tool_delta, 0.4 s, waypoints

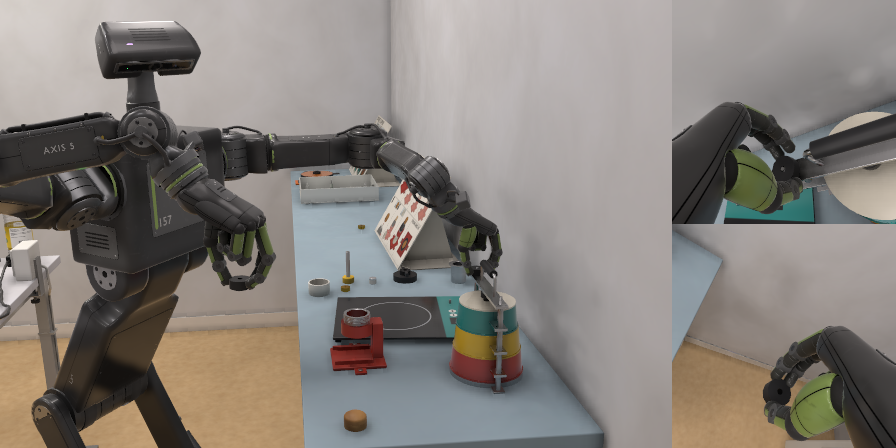R -137 315 919, 1 100 -1, 98 -1 -19, 21, tips 16 27 124, 24 63 126, 6 64 125, -11 43 56, -22 42 51. L 276 472 1394, 0 100 1, -94 1 -33, 26, tips 15 -28 125, 23 -69 126, 6 -69 126, -10 -40 66, -21 -39 60. Base. Camera 664, -1 26 97, 100 3 0

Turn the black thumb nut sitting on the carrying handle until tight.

R503499498500500500485t501524492i498487496m500488495r501499500l500500500 L495502500500500596480t501497499i500502499m500501499r500500500l500500499 B500500499
